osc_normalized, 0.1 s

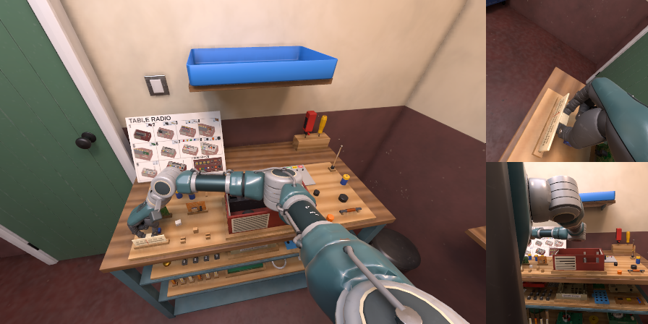R 544 68 63, -12 4 -99, 36 93 0, 4, tips 15 34 124, 15 62 125, 7 44 72, -10 40 64, -21 39 57. Base. Head -31 40. Camera 128 -46 629, 66 -39 -64, -51 -86 0

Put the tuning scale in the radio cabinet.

[-0.004, -0.006, 0.081, 0.000, 0.000, 0.000, 1.00, 0.000, 0.000, 0.000, 0.000, 0.000, 0.000, 0.000, 0.000, 0.000, 0.000, 0.000, -0.006, 0.000, 0.000, 0.000, 0.000, 0.000, 0.000, 0.000, 0.000]
